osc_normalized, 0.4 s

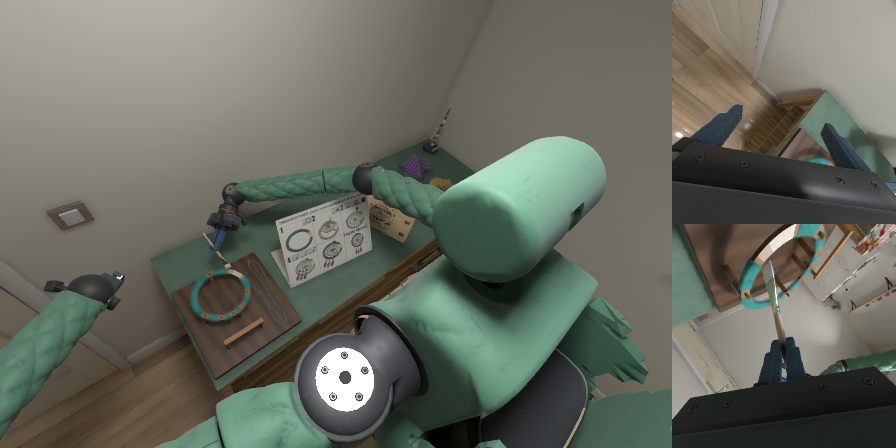R 719 213 197, -62 69 -37, -78 -47 42, 8. L 668 540 259, 49 7 -87, 50 -84 21, 110. Base. Camera 62 371 1130, 42 -49 -76, -61 -78 16

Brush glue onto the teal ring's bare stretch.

[-0.083, -0.075, -0.016, -0.043, -0.020, 0.020, 1.00, 0.001, 0.004, -0.003, 0.000, 0.000, 0.000, -1.00, 0.000, 0.000, 0.000]
